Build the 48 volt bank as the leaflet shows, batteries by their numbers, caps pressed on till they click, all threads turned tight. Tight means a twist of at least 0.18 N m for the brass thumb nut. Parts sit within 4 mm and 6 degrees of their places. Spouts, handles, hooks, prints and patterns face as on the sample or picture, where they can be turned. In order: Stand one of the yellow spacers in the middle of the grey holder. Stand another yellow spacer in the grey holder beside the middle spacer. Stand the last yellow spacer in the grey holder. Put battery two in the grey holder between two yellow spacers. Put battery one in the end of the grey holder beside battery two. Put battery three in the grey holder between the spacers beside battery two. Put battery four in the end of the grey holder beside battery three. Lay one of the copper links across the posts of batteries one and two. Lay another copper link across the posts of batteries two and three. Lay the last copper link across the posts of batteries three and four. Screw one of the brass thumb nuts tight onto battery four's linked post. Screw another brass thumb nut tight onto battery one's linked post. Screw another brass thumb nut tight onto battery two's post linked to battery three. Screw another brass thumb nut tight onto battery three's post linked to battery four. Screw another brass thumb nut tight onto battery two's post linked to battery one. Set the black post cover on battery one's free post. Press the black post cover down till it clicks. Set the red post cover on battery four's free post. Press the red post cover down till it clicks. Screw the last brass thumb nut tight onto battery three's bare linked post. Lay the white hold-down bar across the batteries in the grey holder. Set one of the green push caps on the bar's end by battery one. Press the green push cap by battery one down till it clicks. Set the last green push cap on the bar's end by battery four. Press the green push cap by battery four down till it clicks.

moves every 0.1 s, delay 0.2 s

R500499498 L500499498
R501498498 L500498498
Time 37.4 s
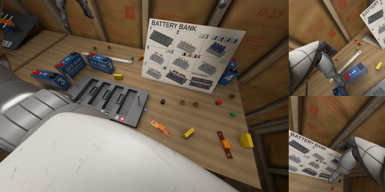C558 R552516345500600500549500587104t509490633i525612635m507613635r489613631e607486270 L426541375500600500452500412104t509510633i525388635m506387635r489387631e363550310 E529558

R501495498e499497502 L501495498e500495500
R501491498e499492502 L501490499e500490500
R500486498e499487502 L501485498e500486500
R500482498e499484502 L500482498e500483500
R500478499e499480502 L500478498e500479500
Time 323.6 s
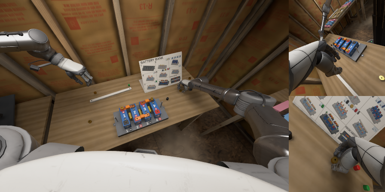C555 R586682394500600500450500587030t515528634i526574635m507574635r489543571e612587298 L407604346501600500400501506028t515471634i526427636m507428635r489457571e352520277 E505555

Rt501504500i500495500m500495500
Ri500495500
R500499498t500499500i500497500m500495500
R500502498t500502499m500500499
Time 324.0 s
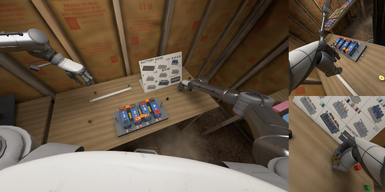C555 R586682394500600500450500587021t516532634i526569636m507570635r489543571e612587298 L407604346501600500400501506028t515471634i526427636m507428635r489457571e352520277 E505555

R500504498t501508498i499497499m500499499r500500498
R500503498t501513497i499496499m500498499r500500497
R500499498t501511497i499496498m500497499r500500497
R500492498t501510497i499495498m500496498r500500497
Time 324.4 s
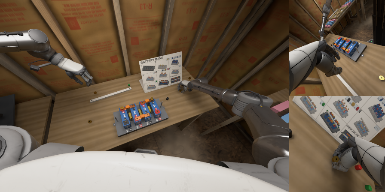C555 R586683394500600500450500587019t516533634i526567636m507569635r489543570e611588298 L407604346501600500400501506028t515471634i526427636m507428635r489457571e352520277 E505555

R499483496500498500500t501510497i499494498m500495498r500500497
R497478485500492500500t500509497r500500497e518484495
R494479472500486500500t500510498r500500497e523482490 Le503497503
R492483462500482500500t500510498r500501497
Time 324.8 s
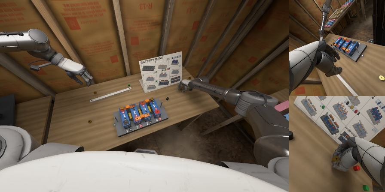C555 R586679393500600500448500586018t516534634i526568635m507569635r489543566e614586297 L407604346501600499400501506028t515471634i526427636m507428635r489457571e352520276 E505555

R490486457500480500500t500510498r500501497
R489489455499479501500t500510497m500496499r500501497
R488490456499479501500t500510497r500501498
R486491457499479501500t500510497
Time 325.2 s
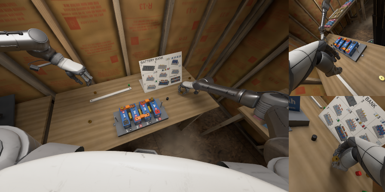C555 R582672378501600501428500569018t516534634i526567635m507568635r489544563e625579290 L407603346501600500400501506028t515471634i526427636m507428635r489457571e352519277 E505555

R485491457499479500500t500510497r500502499e512491489
R484489457499479500500t500510497e510490492
R482489458499479500500t500510497
R479489459499479501500t500510497
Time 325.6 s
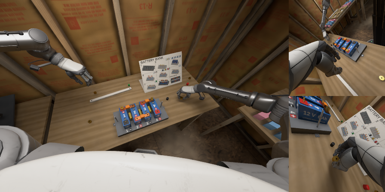C555 R576668359501600501409500542018t516534634i526568635m507569635r489546561e633573282 L407603346501600499400501506028t515471634i526427636m507428635r489457571e352519277 E505555

R477490460499479501500t500510497
R476490462499480500500t500510497
R474489464499480500500t500510497
R471489465499479500500t500510497e497495508
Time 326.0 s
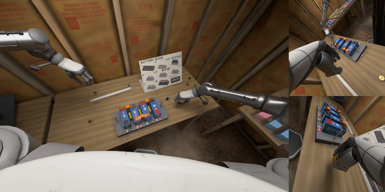C555 R568664345500600501402500517018t516534634i526568635m507569635r489547560e636572279 L407603346501600500400501506028t515471634i526427636m507428635r489457571e352519277 E505555

R469489467499479501500t500510497
R467489470499479501500t500510497
R465489472499479500500t500510497
R463488474499479500500t500510497
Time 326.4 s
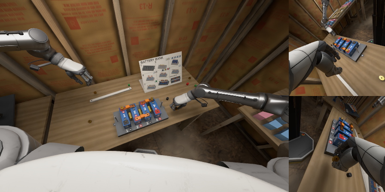C555 R556660331500600501401500488018t516534634i526568635m507569635r489547560e636570281 L407603346501600499400501506028t515471634i526427636m507428635r489457571e352519277 E505555

R462488476499480500500t500510497
R461489479500480500500t500510497
R460489482500480500500t500510497
R459489485499480500500t500510497
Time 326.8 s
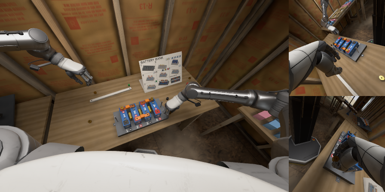C555 R541656321500600500408500460018t516534634i526568635m507569635r489547560e630571288 L407603346501600500400501506028t515471634i526427636m507428635r489457571e352519277 E505555

R459489486499479500500t500510497e464503534
R458490489500480501500t500509497e461501534
R458490491500480501500t500509497e457503532
R457490493500480500500t500510497e453504531
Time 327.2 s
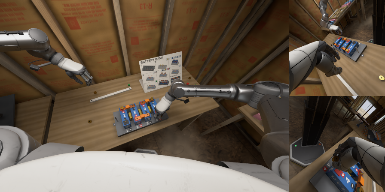C555 R521651315500600500427500432018t516534634i526568635m507569635r489547560e614573304 L407604346501600500400501506028t515471634i526427636m507428635r489457571e352519277 E505555

R457490494500480500500t500510497e449502530
R457490496500480500500t500510497
R457491497500480500500t500510497
R458493498500481500500t500509497
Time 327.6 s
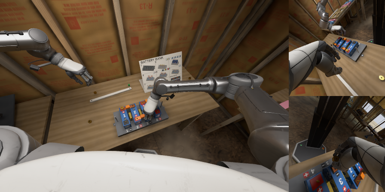C555 R503647313500600500450500413018t516534633i526568635m507569635r489547560e594574316 L407603346501600500400501506028t515471634i526427636m507428635r489457571e353519277 E505555

R461496498500482501500t500509498m500495498
R470501498500487501500t500509498
R480507498500493500500t500510498
R491510498t500510498
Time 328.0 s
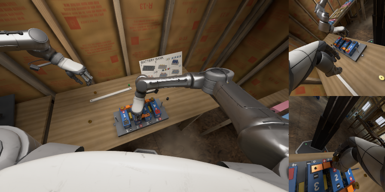C555 R487646312500600499473499404018t516534634i526567635m507568635r489547560e573575322 L407604346501600500400501506028t515471634i526427636m507428635r489457571e353519277 E505555

R498510498t500510497
R501506499t500510497
R501502499t500510497
Rt500510497
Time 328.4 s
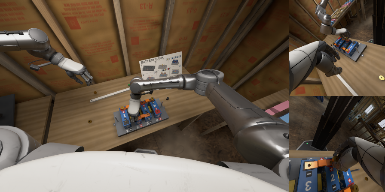C555 R484650312500600499475499403018t516534634i526567635m507568635r489547560e569578322 L407603346501600500400501506028t515471634i526427636m507428635r489457571e353519277 E505555

Rt500510497
Rt500510497
Rt499510497
Rt499510497
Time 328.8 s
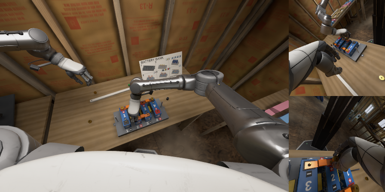C555 R484650312500600499475499403018t516534634i526567635m507568635r489547560e569578322 L407603346501600500400501506028t515471634i526427636m507428635r489457571e353519277 E505555

Rt499510497
Rt499510497
Rt499510498
Rt499510498
Rt499510497
R502499499t499510497
Rt499510497
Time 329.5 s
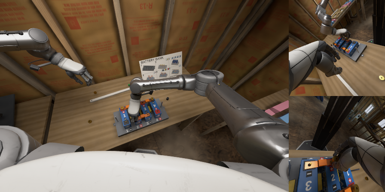C555 R484650312500600499475500403018t516534634i526567635m507568635r489547560e569578322 L407603346501600500400501506028t515471634i526427636m507428635r489457571e353519277 E505555

Rt499510497
Rt499510497
Rt499510497
Rt499510497
R501502499t499510497
R501506499t499510497
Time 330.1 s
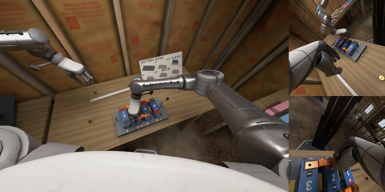C555 R484650313500600499475499403018t516534634i526567635m507568635r489547560e569578322 L407603346501600500400501506028t515471634i526427636m507428635r489457571e353519277 E505555

R501509499t499510497
R501511499t499510497
R501509499t499510497
R501504499501500500500t499510497
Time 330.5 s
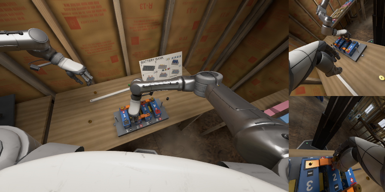C555 R484654313500600499475499403018t516534634i526567635m507568635r489547560e569580321 L407603346501600500400501506028t515471634i526427636m507428635r489457571e353519277 E505555

R501500499t499510498
Rt499510498
Rt499510498
Rt499510497
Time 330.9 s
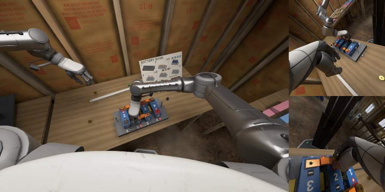C555 R484655313500600500475500403018t516534634i526567635m507568635r489547560e569580321 L407603346501600500400501506028t515471634i526427636m507428635r489457571e353519277 E505555

Rt499510497
Rt499510497
Rt499510497
Rt499510497
Rt499510497
R501500499500511500500t500515496i499492498m499494498e508500499
R501500499500530500500t500516494i499491497m499493497
R502500499500544501500t500517494i498490497m500492497
R502500498500549501500t500517495m500493498
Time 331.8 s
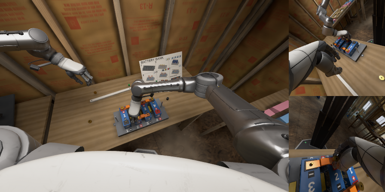C555 R485655313501600500457500410017t516535634i527567635m506567634r489547560e574581320 L407603346501600500400501506028t515471634i526427636m507428635r489457571e353519277 E505555

R502500498501550501500t500516495
R501500498501550501500t500516495i498489497
R500500498500550501500t499516495e530544459
R500500498500550501500t499516495
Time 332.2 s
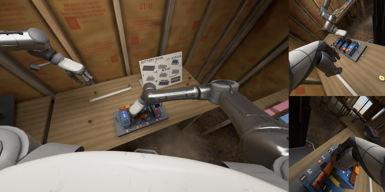C555 R484655313501600500413501451016t516536634i527568636m506567635r489547560e587585314 L407603346501600500400501506028t515471634i526427636m507428635r489457571e353519277 E505555

R500500498501550501500t500517495
R500500498501550501500t500517495i497490497
R500500498501551501500t500517495
R500500499501551500500t500517495
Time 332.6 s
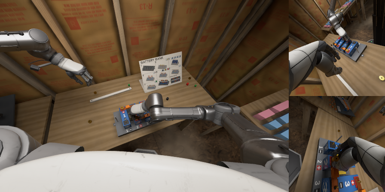C555 R484655313500600499404501528016t516535634i527567636m506567635r489547560e594612290 L407604346501600500400501506028t515471634i526427636m507428635r489457571e352519277 E505555

R500500499501551500500t500518494
R500500499501551499500t500518494 L501499499
R500500499501541499500t500509498i499495499m500497499
R500500499501524499500t500500501i500501500m500501500
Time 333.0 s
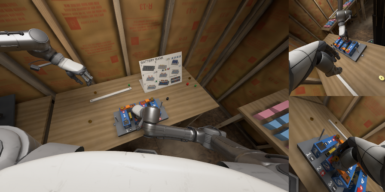C555 R484655313499600499440500580016t516534634i526567636m506566635r489547560e584628273 L407604346501600500400501506028t515471634i526427636m507428635r489457571e353519278 E505555

Rt500499500
R501500499501503500500i500501500m500501500
R501500499501501500500t500500499i500501500m500501500
R501499499t500500499i500501500m500502500
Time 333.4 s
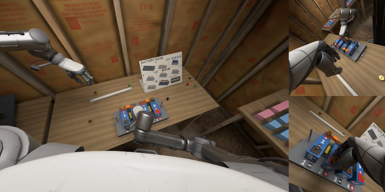C555 R484656313500600500466500594020t515532635i526568636m506568635r489547560e572635262 L407604347501600499400501506028t515471634i526427636m507428635r489457571e353519278 E505555

Rt499496500i500505500m500505500
Rt499496500m500504500
Rm500502500r500499501
R501495500500495500500t500499500r500498505
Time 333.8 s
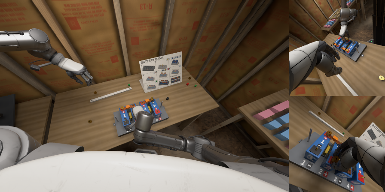C555 R484655313500600500467500594027t515529634i526572636m506572635r489547560e571635262 L407604346501600500400501506028t515471634i526427636m507428635r489457571e353519278 E505555

R501487500500488500500i499500500r500499506
R501485500500475500500m501500501r500499506e524484529
R501492499500459500500r500499506
R502497499500448500500
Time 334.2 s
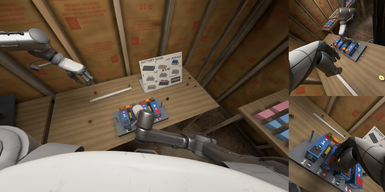C555 R484652313500600500456500590029t515528634i526573636m506572635r489545566e573634265 L407604346501600500400501506028t515471634i526427636m507428635r489457571e353519278 E505555

R502499499499445500500m500501500r500499503
R501498499499445501500
R501498499499445501500
R501498499499445501500
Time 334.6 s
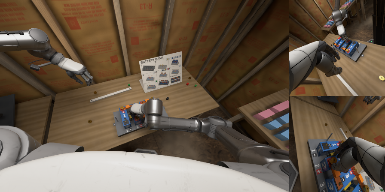C555 R484651313501600501404501528029t515528634i525573636m507573636r489543571e592613289 L407603346501600500400501506028t515471634i526427636m507428635r489457571e352519277 E505555

R501499500498445500500e488432558
R501499500498445500500
R501498500498445500500e461459538
R501498499499445500500
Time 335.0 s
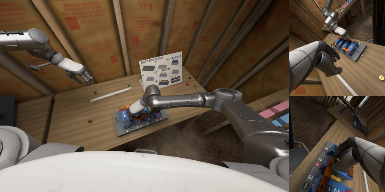C555 R484652313501600501408501460029t515528634i525573636m507573636r489543571e592593307 L407604346501600500400501506028t515471634i526427636m507428635r489457571e353519277 E505555

R500498498499444500500
R500498498499444500500
R500498498499444499500
R501499498500445499500
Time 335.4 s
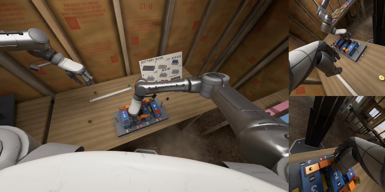C555 R484651313499600501464501407029t515528634i525573636m507573636r489543571e576580320 L407603346501600500400501506028t515471634i526427636m507428635r489457571e353519277 E505555

R501499498500445499500e446487506
R501503499500452498500
R501508499500465498500
R501510499501479499500t501504500i500495500m500496500
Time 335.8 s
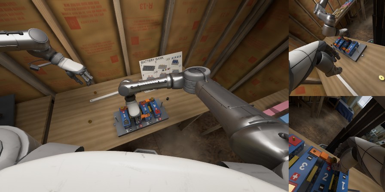C555 R484651312498600500540500409029t515528634i525573636m507573636r489543571e555575324 L407603346501600500400501506028t515471634i526427636m507428635r489457571e353519277 E505555

R502507499t501505500i500493500m500494500
Rt501505500i500493500
R501500498500500500500t500501500m500495499
Rt502520493i499490496m499491495r500500499
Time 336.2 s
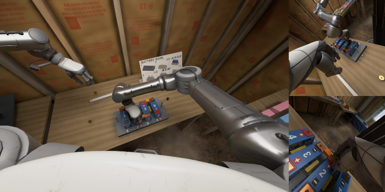C555 R485654313500600500562500422021t515531634i526568636m507569636r489543571e546575323 L408603346501600500400501506028t515471634i526427636m507428635r489457571e353519277 E505555

Rt505539482i497481492m499482491r500500497
R500499499500511500500t507548473i496476488m499477487
R501499498500532500500t507548472i495476488m499477487r500500497
R501499498500547500500t507547472i494476488m501476487r500500497e535510498
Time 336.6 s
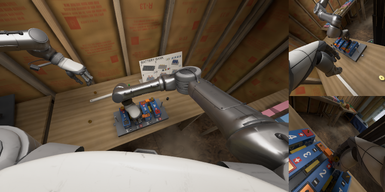C555 R484655313500600500558500419015t516535633i527565635m505567635r489543569e547575323 L408603346501600499400501506028t515471634i526427636m507428635r489457571e353519277 E505555

R503498498500553500500t506544475i489477489m504484492r500500497
R504498497500554501500t504537481i487479491m502494498r500500497
R504498496500554501500t503530487i488481493m503497500r500501497e551511491
R503498495500553501500t501522491i491482493m504501501r500501497e550510488
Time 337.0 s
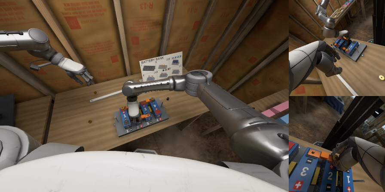C556 R484655313501600500500500400006t517539632i533564635m503556630r489543565e559578322 L408604346501600499400501506028t515471634i526427636m507428635r489457571e354519276 E505555

R502499495499553501500t500513495i492483494m503505502r500501497e549512484
R502499494499553501500t500507498i493486496m502508504r500501497e548516479
R502499494500553501500t499504499i494488496m502509504e543525472
R502499494500553501500t499503499i496490497m501509503r499502499e536539463
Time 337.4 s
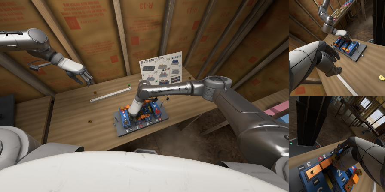C555 R484655313501600501425501434012t516537633i528570637m506558632r489545561e584584315 L407603346501600499400501506028t515471634i526427636m507428635r489457571e353519276 E505555

R502499495500554501500t500504499i498492498e526553452
R501499496500554501500t500510498i498490497m500499500r500500501e513562444
R501499497500554501500t502520494i498486495m500491496r500499502e497565439
R501500497501554501500t504533486i497480492m499484493
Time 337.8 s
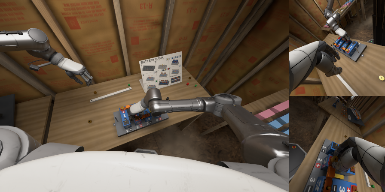C555 R484655313501600500400501504018t516533634i526567636m507567635r489546560e595604297 L407603346501600500400501506028t515471634i526427636m507428635r489457571e352519277 E505555

R500500497501554501500t504536484i496478491m499485493
R500499497501554500500t504534485m499487494r500501499
R499499497501553500500t503532487i496479492m500489495
R499499498501543500500t501517495i499489497m500494498e454527465
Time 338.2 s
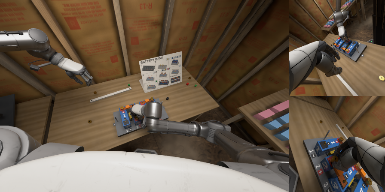C555 R484655313500600499431501572015t516534634i525567636m506563634r489546562e584628273 L407603346501600499400501506028t515471634i526427636m507428635r489457571e352519277 E505555

R499499498501525499500t500501500i501500500m500499500r500499501
R500500499501510499500t500499500i500501500m499500500
R500500499m500501499
Rt500501499i500501499
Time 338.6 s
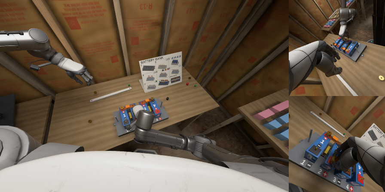C555 R484655313500600500466500594018t515531635i527567636m506564634r489546562e572635263 L407604347501600500400501506028t515471634i526427636m507428635r489457571e353519278 E505555

Rt500501500i500502500m500502500
Rt500497499i500505500m500505500
Ri499505500m500508501r500499504
Rt500497499m501507501r500499506
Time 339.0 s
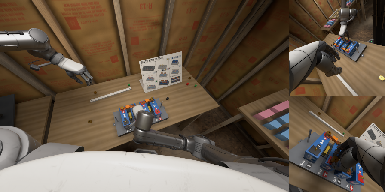C555 R484655313500600500466500594022t515530634i526570636m506566634r489545562e571635263 L407603346501600500400501506028t515471634i526427636m507428635r489457571e353519278 E505555

R501496499500497500500t500499500m501503501r500499506
R502490499500489500500t500501501r500499505
R502487499500476500500
R501492499500460500500r500500502e540473537
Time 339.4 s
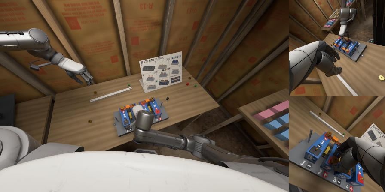C555 R484654313500600500463500593030t515527634i526573635m507573635r489544568e572635264 L407604346501600500400501506028t515471634i526427636m507428635r489457571e353519278 E505555

R501497499500449500500e548461548
R502499499499445501500
R501499499499445501500
R501498499499445501500
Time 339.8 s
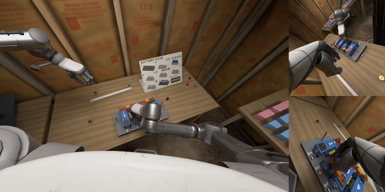C555 R484651313501600501412501548028t515529634i525573635m507572635r489544571e589620282 L407603346501600500400501506028t515471634i526427636m507428635r489457571e353519278 E505555

R501498499499445501500
R501498500498445501500e490432559
R501498501498445500500i500499500
R501498500499445500500e461457539
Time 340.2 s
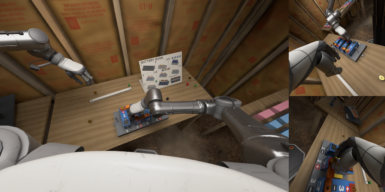C555 R484652312501600501404501471028t515529634i525573635m507572635r489544571e593593307 L407603346501600500400501506028t515471634i526427636m507428635r489457571e352519277 E505555

R500498499499445500500
R500498498498445500500
R500498498499444500500
R501498498499444499500
